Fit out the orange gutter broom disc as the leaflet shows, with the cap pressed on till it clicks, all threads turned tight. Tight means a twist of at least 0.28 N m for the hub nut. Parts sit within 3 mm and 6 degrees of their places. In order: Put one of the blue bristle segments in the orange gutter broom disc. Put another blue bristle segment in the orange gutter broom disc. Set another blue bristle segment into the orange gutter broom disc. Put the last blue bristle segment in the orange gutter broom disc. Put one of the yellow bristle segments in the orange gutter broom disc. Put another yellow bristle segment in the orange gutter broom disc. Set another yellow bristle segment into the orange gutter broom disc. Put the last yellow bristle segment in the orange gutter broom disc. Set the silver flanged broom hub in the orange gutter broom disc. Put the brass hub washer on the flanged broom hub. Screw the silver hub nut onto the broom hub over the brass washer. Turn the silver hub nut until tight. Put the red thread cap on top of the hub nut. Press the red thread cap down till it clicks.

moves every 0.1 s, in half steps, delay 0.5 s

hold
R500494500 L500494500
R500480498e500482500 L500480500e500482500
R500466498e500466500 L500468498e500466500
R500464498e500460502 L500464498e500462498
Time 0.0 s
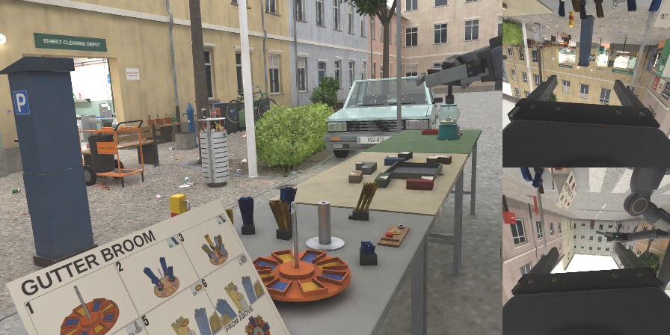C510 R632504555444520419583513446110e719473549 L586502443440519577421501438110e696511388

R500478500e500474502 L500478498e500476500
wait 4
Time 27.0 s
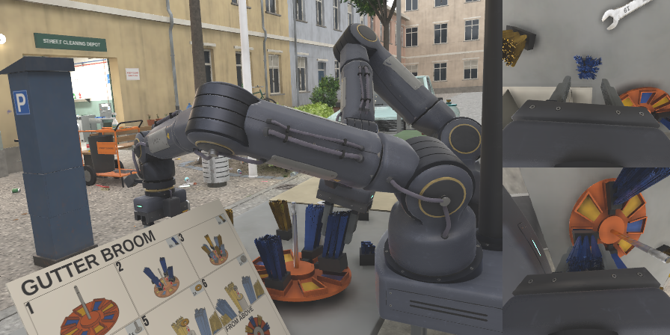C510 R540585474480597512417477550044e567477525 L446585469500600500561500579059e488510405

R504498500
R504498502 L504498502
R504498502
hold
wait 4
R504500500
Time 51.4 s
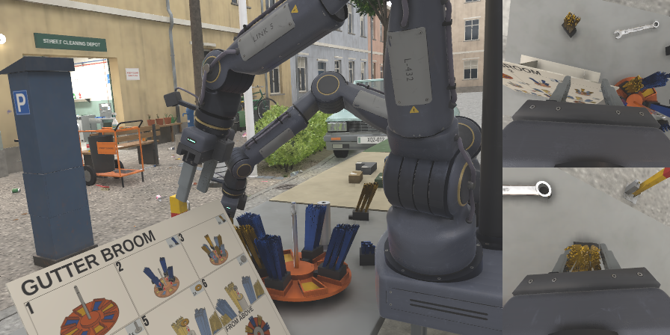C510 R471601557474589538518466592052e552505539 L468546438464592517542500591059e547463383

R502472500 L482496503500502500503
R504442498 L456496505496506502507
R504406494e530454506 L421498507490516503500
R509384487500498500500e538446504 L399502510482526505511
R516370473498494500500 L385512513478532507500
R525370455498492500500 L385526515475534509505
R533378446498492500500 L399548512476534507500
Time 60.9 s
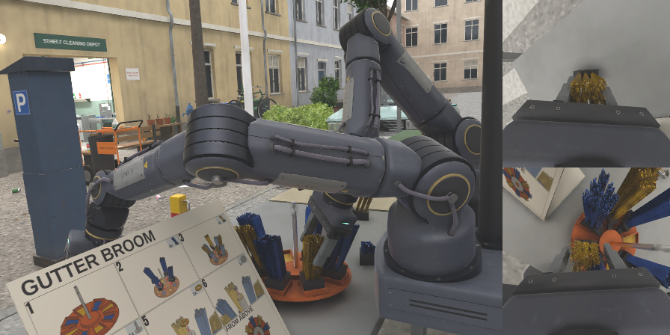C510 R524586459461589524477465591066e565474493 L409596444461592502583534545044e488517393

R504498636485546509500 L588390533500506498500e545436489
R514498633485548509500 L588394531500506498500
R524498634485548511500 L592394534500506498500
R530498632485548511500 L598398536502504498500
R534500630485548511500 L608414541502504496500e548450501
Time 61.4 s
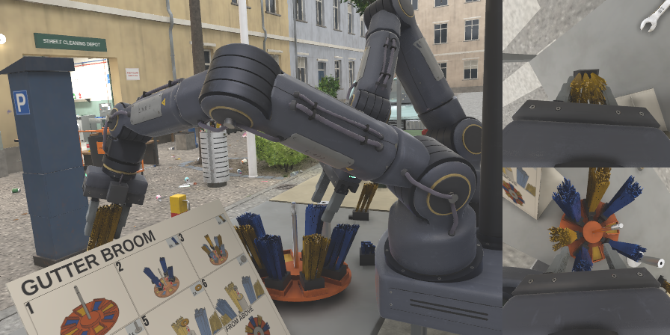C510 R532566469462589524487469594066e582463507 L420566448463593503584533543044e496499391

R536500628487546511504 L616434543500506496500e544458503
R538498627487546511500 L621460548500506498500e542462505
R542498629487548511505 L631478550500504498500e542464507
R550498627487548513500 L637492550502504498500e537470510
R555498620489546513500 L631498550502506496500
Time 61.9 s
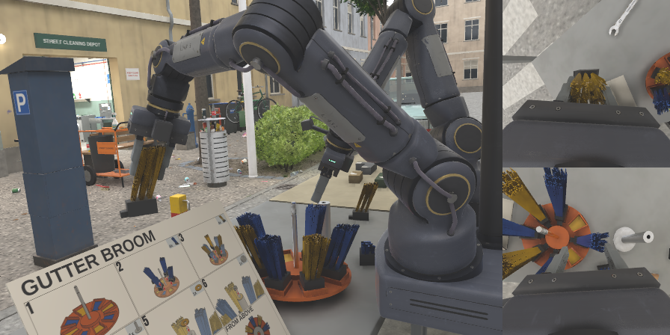C510 R535566503465590527529483594069e600460523 L443540457464593506587531539044e509483389

R563498614489548511500 L631498550
R571498615489548511500 L635498550500506498500
R575498611489546513500 L633498550500506498500
R577498609489548513500 L633498550502506496500e493494542
R578500607491548513500 L631498548502504496500e485498551
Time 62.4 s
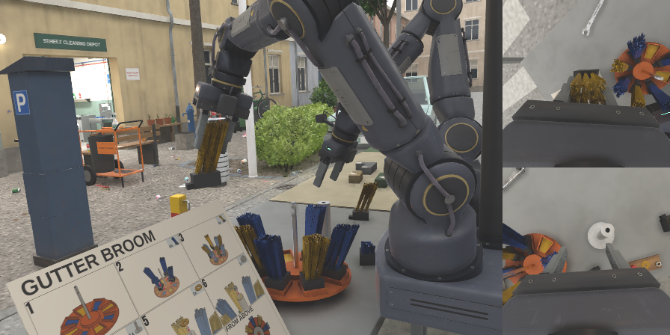C510 R547566539468590531569500572074e620459528 L478530470466594508589529535044e520472390

R580502605491546513500 L629502548502504496500
R586504601491546515500 L629512548502506498500
R594506598491548515500 L625528546500506498500
R597512584491546513500 L600564536500506498500e481512589
R592516572493540514500 L567600524502506496500e473522581
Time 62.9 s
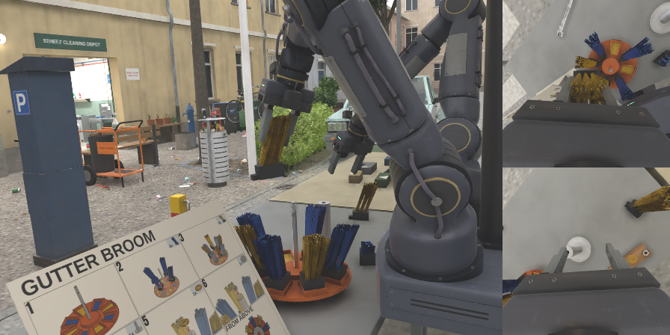C510 R565566568472590534592516535074e633460525 L512530483469594510591527531044e524468398

R579520557495530510500 L533626512502506496500e470530570
R557524544498520506500 L514632503502504496500e468534564
R534532536498512504500 L502636498e468542566
R516540531498508504500 L500632496500502498500e470546570
R503538522 L500610496e478544565
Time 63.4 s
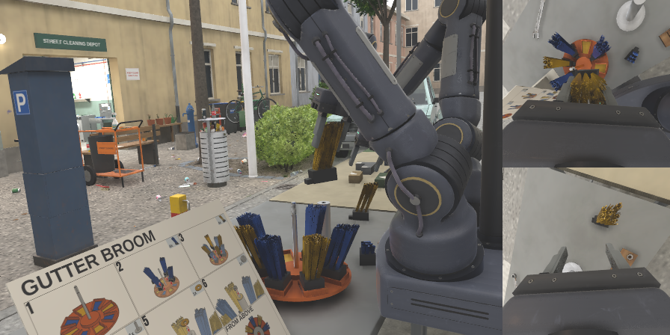C510 R586568591474589537596528498074e633460525 L539537493470595511593526527044e521468418

R497528514500502500500 L502586496500502500500e485538553
R498514504 L502554496
L500530496
R500498496 L500514498
L500506498
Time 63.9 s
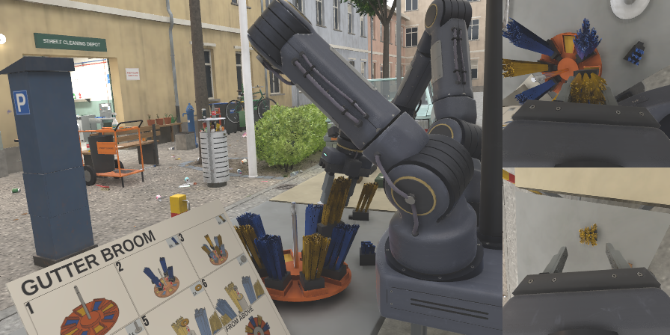C510 R599577604475589538592534480074e628462534 L544574495473595513594523524044e513478436

hold
hold
hold
hold
R500498496 L500498496
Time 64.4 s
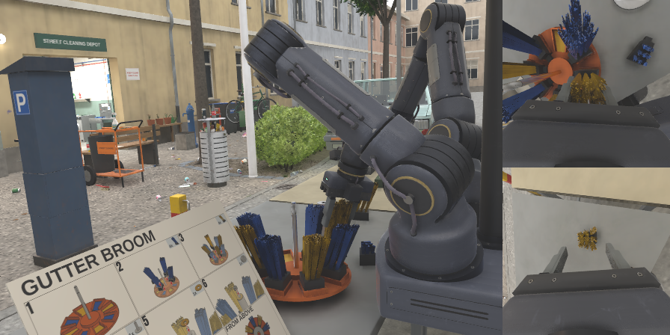C510 R599580605476589538592534479074e627464539 L544585495473595514594523524044e511484445

R498496494 L498500496
hold
L498498496
hold
hold
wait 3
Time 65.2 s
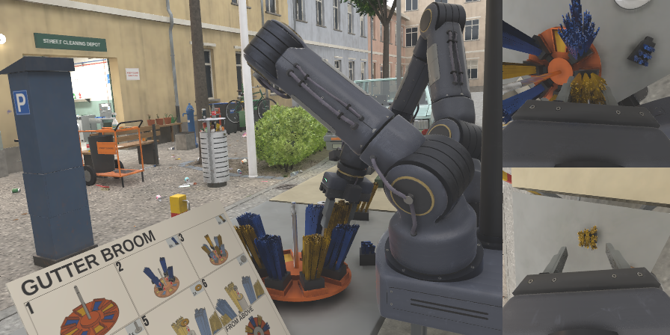C510 R598580605476589538592534479074e626464538 L543585495473595514594523524044e511484445

L502500496
L502506496
L502510494500502500500
L500510494
L500508496
L496506496
L492504496
L492502496
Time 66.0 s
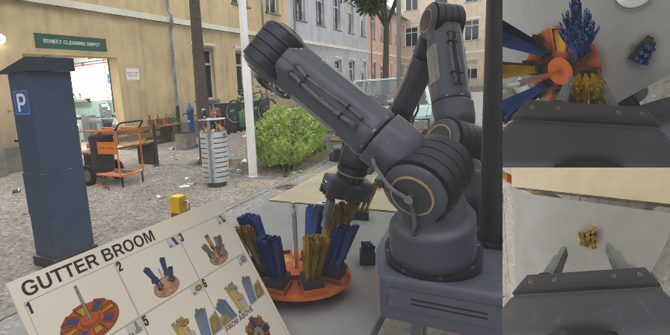C510 R598580605476589538592534479074e626464539 L543586494473595513594523524044e511485445

L498502498498500504500
L504504498497500510500
L506504498497500510500
L506504498499500510500
L508504498500500508500
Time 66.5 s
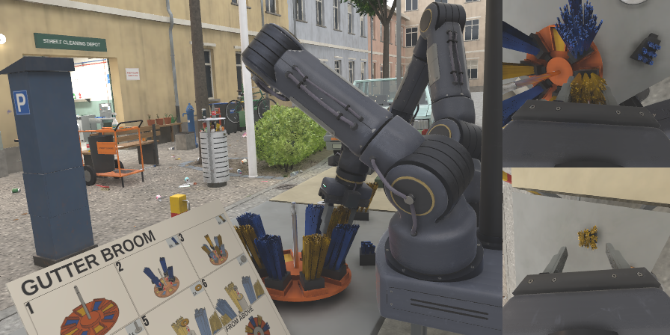C510 R598580605476589538592534479074e626464539 L542589494473595514594523523044e510486446

L508506498498500508500
L508506500
L504506498500500504500
L502502498
hold
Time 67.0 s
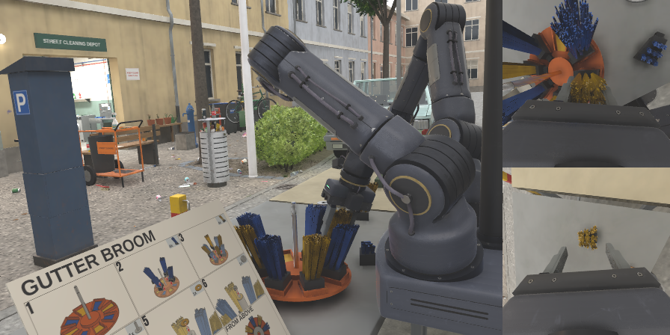C510 R598580605476589538592534479074e626464539 L543590494466593512593530523044e512486451

hold
L500498498500500500500
hold
hold
hold
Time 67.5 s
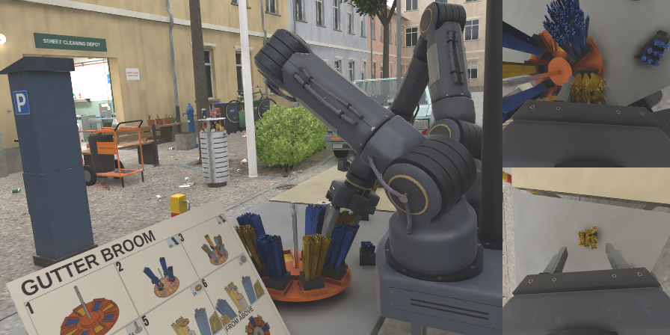C510 R598580605476589538592534479074e626464539 L544591494463592511591534522044e515487456

R498518504502504500500 L500500496500500500522
R491540511502506500500
R485562521500506500500
R482568527500504500500
R484566527500504502500
R487552523500502502478 L502498498
R491534515
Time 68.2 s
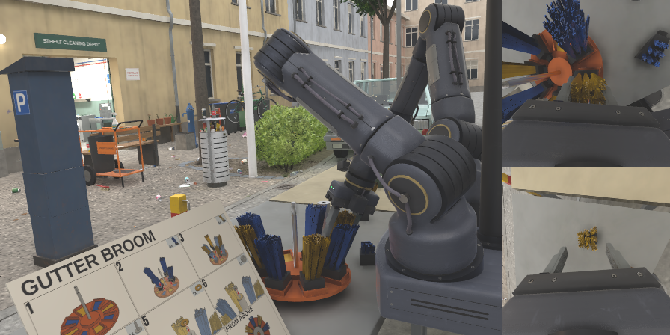C510 R598583606477589539591534478074e626465540 L544591494463592511591534522044e515487456

R494522508
R498510502
hold
R500498498
R500498498500500500474
